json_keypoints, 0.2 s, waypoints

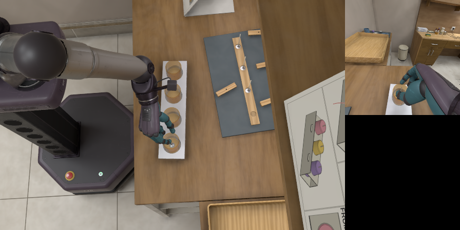R 475 -203 917, 45 -20 -87, -37 -93 3, 9, tips 15 29 125, 15 64 126, 7 44 74, -10 40 66, -22 39 60. Base. Camera 557 -516 2010, -6 33 -94, 100 -5 -8
{"arm": {"points": [421.7, -179.0, 1021.5, 480.8, -189.9, 916.5, 470.0, -217.1, 917.4], "thumb": [14.7, 29.4, 124.8], "index": [15.2, 63.7, 125.7], "middle": [6.6, 43.6, 73.7], "ring": [-9.6, 40.0, 65.7], "little": [-21.6, 39.1, 59.7]}, "base": [0.0, 0.0, 0.000]}

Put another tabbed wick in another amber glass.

{"arm": {"points": [463.2, -150.5, 1041.4, 522.3, -161.7, 936.5, 511.2, -189.0, 937.4], "thumb": [14.8, 29.2, 124.9], "index": [15.2, 63.5, 125.8], "middle": [6.6, 43.6, 73.8], "ring": [-9.7, 40.0, 65.6], "little": [-21.4, 39.1, 59.8]}, "base": [0.6, 0.5, 0.000]}
